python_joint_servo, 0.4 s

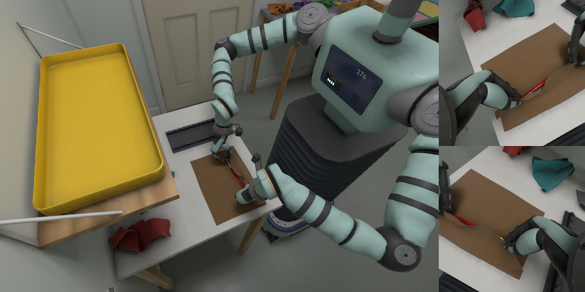R joints 64 43 -67 103 87 -83 108, 447 -51 32, -46 33 -83, 87 -4 -50, 0, tips 13 36 104, 18 46 105, 4 47 104. L joints 49 44 -49 106 87 -95 102, 446 98 32, -46 -34 -82, -87 -5 50, 0, tips 13 -31 105, 19 -41 105, 4 -38 105. Torso joints 226. Base. Camera 676 338 709, -26 -54 -80, -92 40 3
right.servo_j([1.117, 0.758, -1.167, 1.797, 1.522, -1.450, 1.878])
right.gripper.move(0.000)
right.move_thumb(0.013, 0.036, 0.104)
right.move_index(0.018, 0.046, 0.105)
right.move_middle(0.004, 0.047, 0.104)
left.servo_j([0.857, 0.768, -0.850, 1.848, 1.520, -1.664, 1.777])
left.gripper.move(0.000)
left.move_thumb(0.013, -0.031, 0.105)
left.move_index(0.019, -0.041, 0.105)
left.move_middle(0.004, -0.038, 0.105)
torso.move(0.226)
base.move(0.000, 0.000, 0.000)

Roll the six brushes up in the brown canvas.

right.servo_j([1.111, 0.745, -1.166, 1.759, 1.515, -1.436, 1.846])
right.move_thumb(0.014, 0.040, 0.102)
right.move_index(0.017, 0.041, 0.103)
left.servo_j([0.855, 0.755, -0.848, 1.811, 1.508, -1.647, 1.742])
left.move_thumb(0.014, -0.042, 0.102)
left.move_index(0.017, -0.034, 0.102)
left.move_middle(0.003, -0.037, 0.104)
